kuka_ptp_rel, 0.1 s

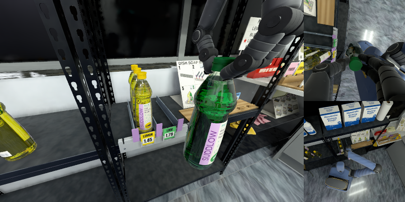R joints 169 28 -104 120 -76 74 -35, 349 -55 321, -3 -1 -100, -80 -60 4, 20, tips 0 -22 176, 15 20 177, -15 22 178. Torso joints 267. Base. Head 14 29. Camera 140 19 350, 85 22 -48, 25 -97 0

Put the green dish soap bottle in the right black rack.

PTP_REL {A1 -0.55, A2 -0.95, A3 -0.65, A4 -1.27, A5 -0.27, A6 -0.46, A7 -0.62}
GRIP(5.2)
